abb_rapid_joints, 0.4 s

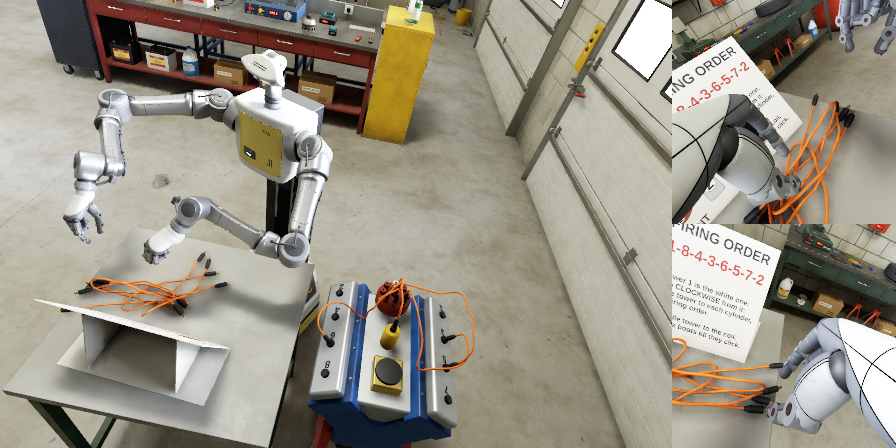R joints 74 59 -75 102 65 -48 61, 741 -169 204, -5 24 -97, 98 20 0, 20, tips 15 26 134, 17 76 136, 7 47 80, -11 44 71. L joints 53 36 -54 114 32 -80 75, 657 25 164, 3 -23 -97, -99 11 -6, 14, tips 15 -29 135, 17 -72 136, 7 -47 80, -11 -43 71. Torso joints 774. Base. Camera 1156 896 1200, -67 -33 -66, -55 83 14
T_ROB_R: MoveAbsJ [73.9,59.5,-75.1,101.7,64.8,-48.0,60.6], vmax, fine, tool0;
T_ROB_R: g_MoveTo 19.5;
T_ROB_R: Set_thumb [14.5,25.9,133.7];
T_ROB_R: Set_index [16.6,76.0,136.0];
T_ROB_R: Set_middle [6.7,47.2,79.9];
T_ROB_R: Set_ring [-10.6,43.6,71.2];
T_ROB_L: MoveAbsJ [52.9,35.5,-54.4,114.2,31.5,-80.0,74.7], vmax, fine, tool0;
T_ROB_L: g_MoveTo 14.3;
T_ROB_L: Set_thumb [15.0,-29.2,134.5];
T_ROB_L: Set_index [16.6,-72.2,135.6];
T_ROB_L: Set_middle [7.1,-47.1,79.6];
T_ROB_L: Set_ring [-10.6,-43.5,71.1];
Set_torso [774.1];
Set_base [0.0,0.0,0.0];

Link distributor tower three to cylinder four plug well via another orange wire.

T_ROB_R: MoveAbsJ [73.9,59.5,-75.1,101.7,64.9,-48.0,60.6], vmax, fine, tool0;
T_ROB_R: Set_thumb [14.2,26.0,133.7];
T_ROB_R: Set_index [16.4,76.0,136.0];
T_ROB_R: Set_middle [6.6,47.3,80.1];
T_ROB_R: Set_ring [-10.6,43.6,71.4];
T_ROB_L: MoveAbsJ [53.7,31.7,-54.7,112.1,28.2,-85.7,81.6], vmax, fine, tool0;
T_ROB_L: g_MoveTo 14.7;
T_ROB_L: Set_thumb [14.8,-29.2,134.5];
T_ROB_L: Set_index [16.4,-72.7,135.2];
T_ROB_L: Set_middle [7.1,-47.1,79.3];
T_ROB_L: Set_ring [-10.7,-44.2,70.5];
